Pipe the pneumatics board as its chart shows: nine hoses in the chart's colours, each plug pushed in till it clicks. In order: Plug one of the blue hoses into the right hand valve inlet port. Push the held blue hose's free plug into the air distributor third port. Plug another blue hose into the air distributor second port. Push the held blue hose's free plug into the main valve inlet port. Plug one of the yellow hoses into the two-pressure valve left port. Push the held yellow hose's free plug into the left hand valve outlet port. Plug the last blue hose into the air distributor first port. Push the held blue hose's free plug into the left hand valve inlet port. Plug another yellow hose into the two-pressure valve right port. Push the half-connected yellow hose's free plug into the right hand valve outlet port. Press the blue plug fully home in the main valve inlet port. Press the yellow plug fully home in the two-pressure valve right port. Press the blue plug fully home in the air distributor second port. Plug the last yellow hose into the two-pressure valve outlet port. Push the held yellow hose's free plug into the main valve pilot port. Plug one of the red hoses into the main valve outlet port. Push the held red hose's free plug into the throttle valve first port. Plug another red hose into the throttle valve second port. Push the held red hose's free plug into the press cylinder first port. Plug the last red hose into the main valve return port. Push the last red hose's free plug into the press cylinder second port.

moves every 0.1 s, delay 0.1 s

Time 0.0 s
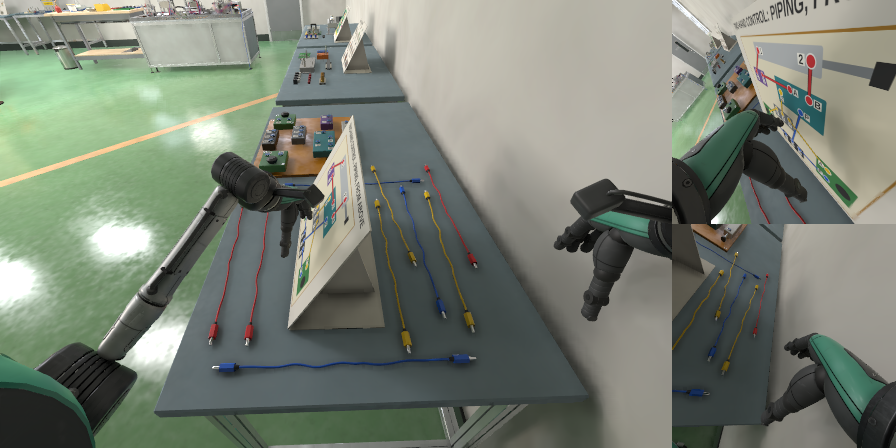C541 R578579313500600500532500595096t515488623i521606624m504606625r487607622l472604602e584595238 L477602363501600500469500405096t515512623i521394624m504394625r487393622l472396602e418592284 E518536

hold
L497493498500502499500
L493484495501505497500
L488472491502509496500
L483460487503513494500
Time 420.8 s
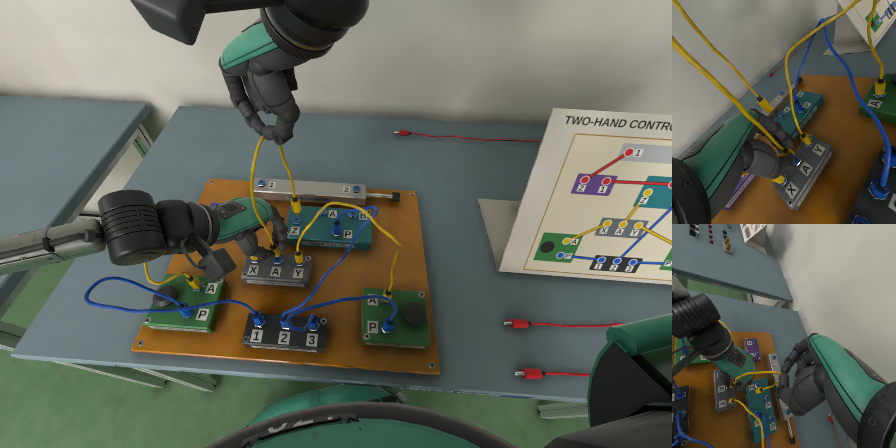C554 R480555322502600501428500569000t517539607i519552607m507545563r490543556l478542551e583511307 L475607317522598501445513418006t516465624i524444625m506444625r490457556l478459551e379544253 E489549

R500504500 L500499499499500505500
R500505500 L501500499499500504500
R500506500 L501501500
R500508500e499500500 L500503501
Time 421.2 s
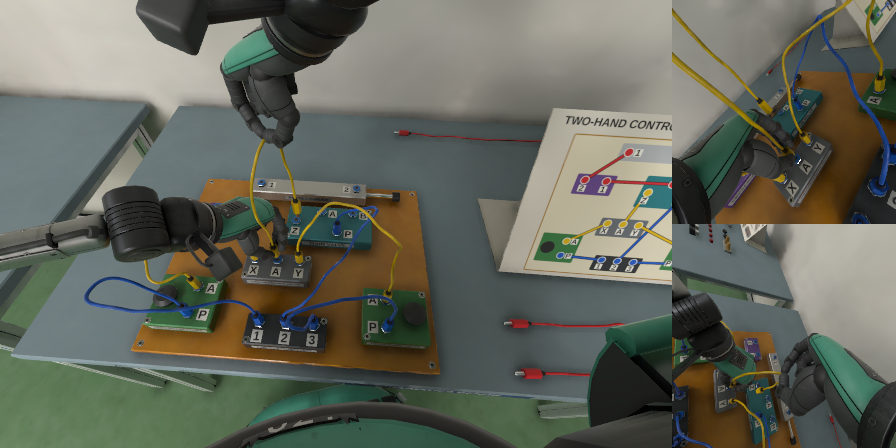C554 R480557323502600501428500569000t517539607i519552607m507545563r490543556l478542551e583512307 L475607316517598500444510418006t516465624i524444625m506444625r490457556l478459551e380544255 E489549

R500509500 L500505500
R500505499
L500502500
hold
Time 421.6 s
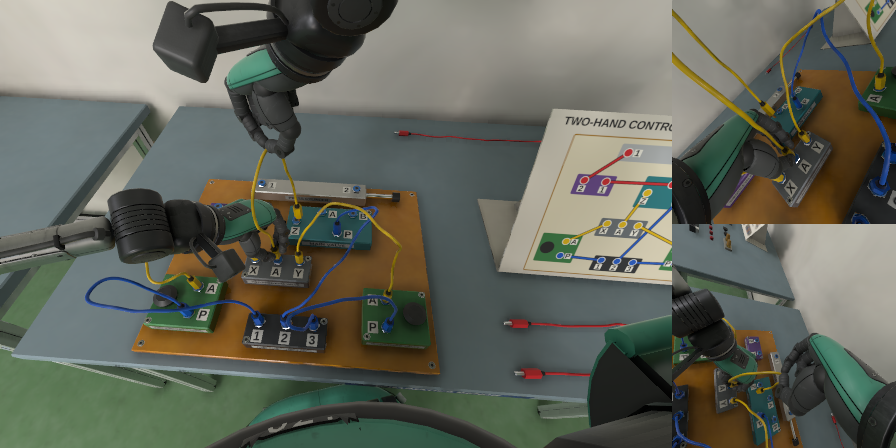C554 R480560322502600501428500569000t517539607i519552607m507545563r490543556l478542551e583512307 L475608316517598500444510418006t516465624i524444625m506444625r490457556l478459551e380545255 E489549

hold
L500504500t499485496i498506498m500510495
L500507499t499484495i498507498
L499510499t499483494m500511494
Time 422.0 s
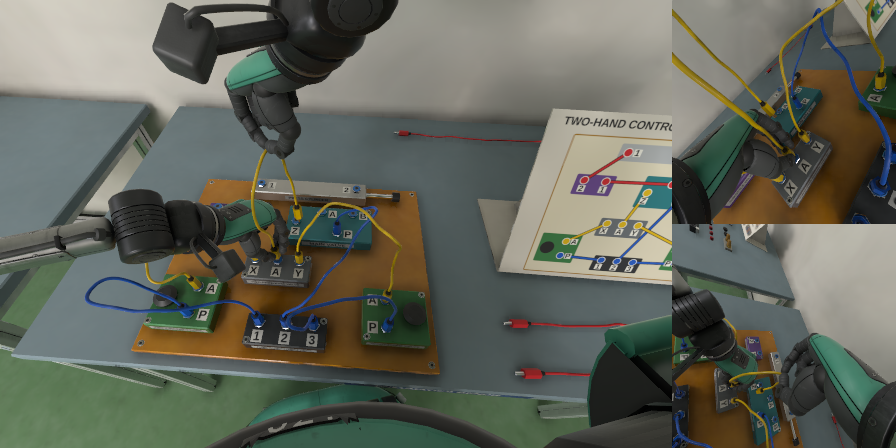C554 R480560322502600501428500569000t517539607i519552607m507545563r490543556l478542551e583512307 L475609317517598500444510418006t516465624i524444625m506444625r490457556l478459551e380545255 E489549

L499512499t499483494
L499513499
R500500501 L500512499
L500510499
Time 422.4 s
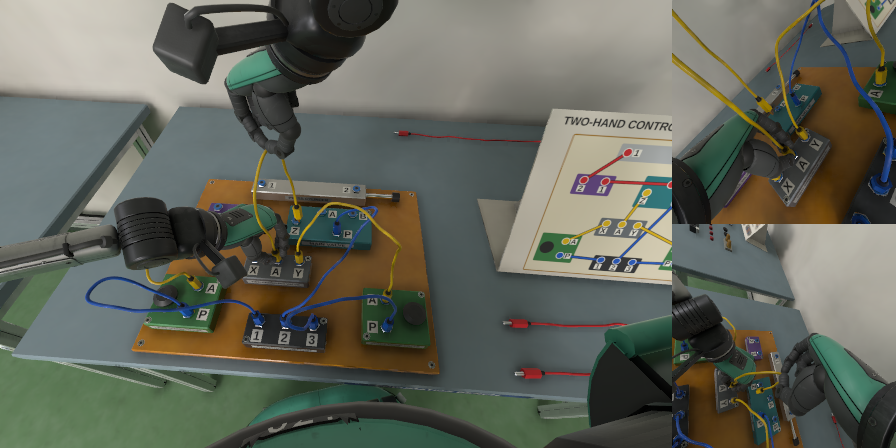C554 R480560322502600501428500569000t517539607i519552607m507545563r490543556l478542551e583512307 L475612317518598501444511418006t516464624i524444625m507443625r490457556l478459551e380546255 E489549

Lt501482494m498509497
hold
hold
hold
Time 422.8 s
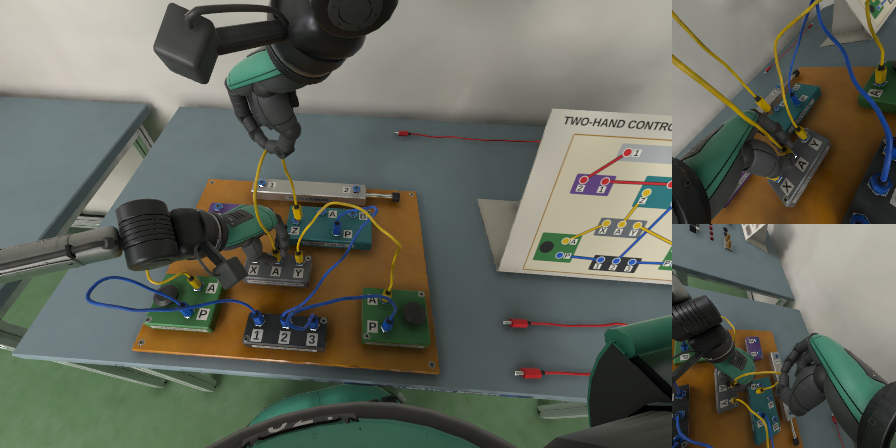C554 R480560323502600501428500569000t517539607i519552607m507545563r490543556l478542551e583512308 L475612317518598501444511418004t517463624i523444625m506443625r490457556l478459551e380547255 E489549

L499502500
L499498500
L499497501t498484494i499507497m500510496
L500496501
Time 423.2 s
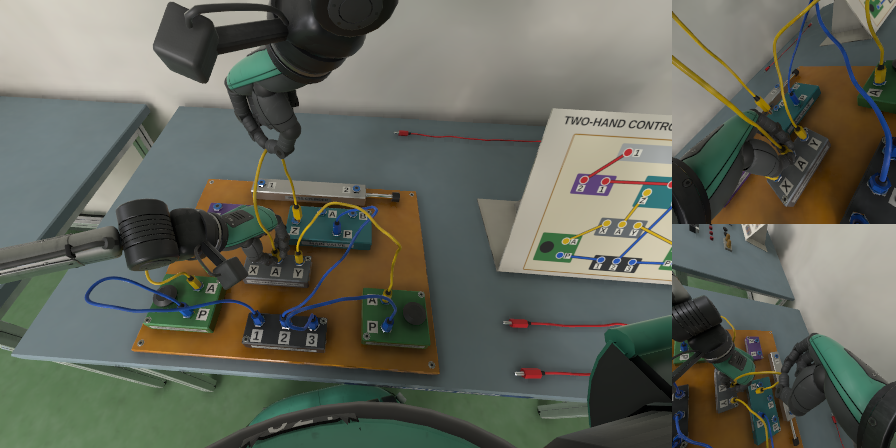C554 R480560322502600501428500569000t517539607i519552607m507545563r490543556l478542551e583512307 L475612316517598500444510418004t517463624i523444625m505443626r490457556l478459551e380547255 E489549

hold
hold
L500497500t497489496i499503499m500508496
hold
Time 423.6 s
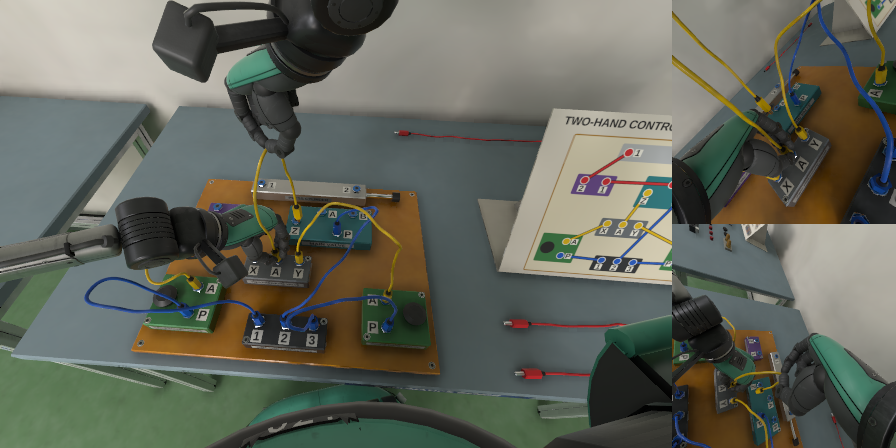C554 R480560322502600501428500569000t517539607i519552607m507545563r490543556l478542551e583512307 L475612316517599500444510418004t517463624i524445625m506443626r490457556l478459551e380547255 E489549

Lt498491497m500506497
L500499500t499497499i500501499m500502499
L500500500t501500500i500500499m500499500
Lt500501500i500499500
Lt500501500i500498500m500498500
Lt499502500i500498500m500497500
Lt499505499i500494500m500493499r500501501l500501501
Lt498511499i500489500m500490499r500502504l501502503
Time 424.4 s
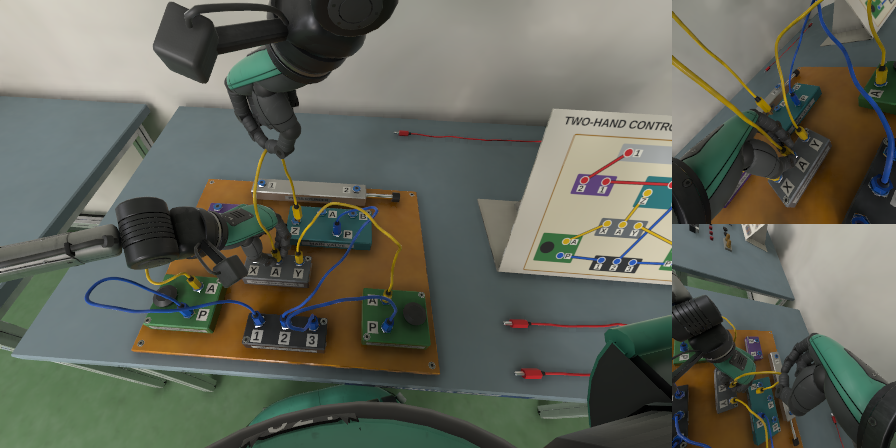C554 R480560322502600501428500569000t517539607i519552607m507545563r490543556l478542551e583512307 L475612317517598500444510418010t517467625i524442625m506440626r490457556l478459551e380547255 E489549

Lt498508500i500490501r500501503l500502505
Lr500501507
Lr500501505l500500502
R502500500500499500500 Lm501500500r500501505l501500502
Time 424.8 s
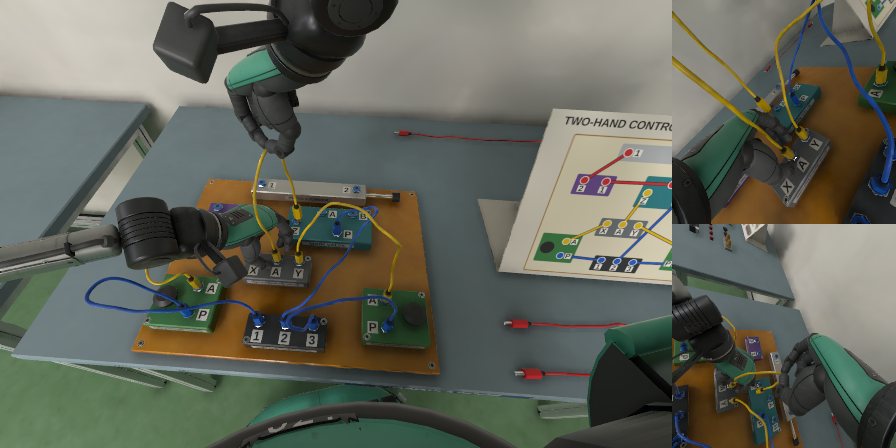C554 R480560322502600501428500569000t517539607i519552607m507545563r490543556l478542551e583512307 L475612316517598500444510418029t516475625i524432626m506431625r490459562l478461556e380547255 E489549

R508502503501497501500 L498495500
R517504507501495502500 L497487502r500500502l500500502
R529506513501491504500 L496478504l500500502
R536507515501488506500 L494469507500501500500e496481499
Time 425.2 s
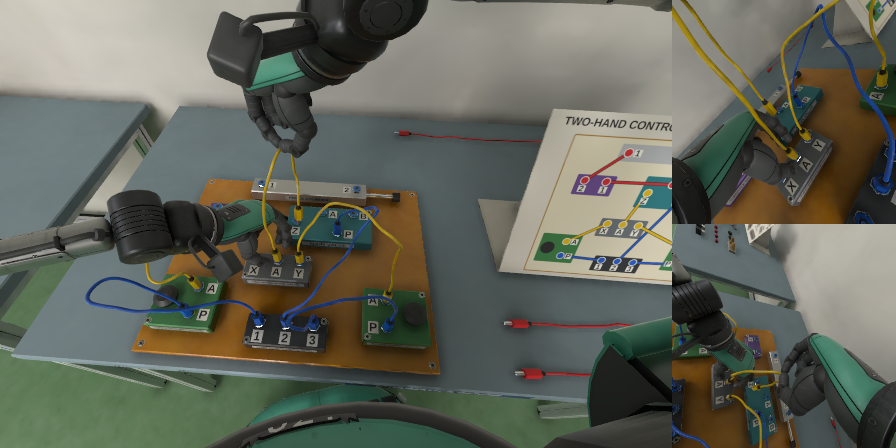C554 R485561325500600502424498565000t517539607i519552607m507545563r490543556l478542551e589515305 L474608317517598500444510418029t515476625i524432626m507431625r490460566l479461558e380545255 E489549

R530507512502487507500 L494459510499503500500
R517504506502486507500 L494452512498505500500
R503501501502486507500 L493449514498505500500
R494499498502485507500e504505496 L493449515498505499500
